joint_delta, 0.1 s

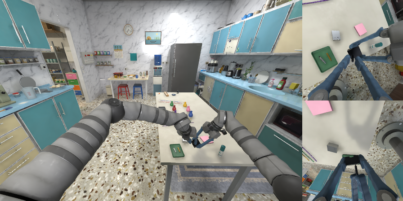R joints 64 22 -45 56 -142 111 51, 684 -158 909, 2 43 -90, -90 -39 -20, 39. L joints 99 6 -115 77 -103 44 -129, 653 -121 942, 37 -41 -83, -30 -90 31, 18. Camera 110 22 1461, 88 22 -41, 24 -97 0

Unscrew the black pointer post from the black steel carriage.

R501501500501500501500490 L506496492498512496386484
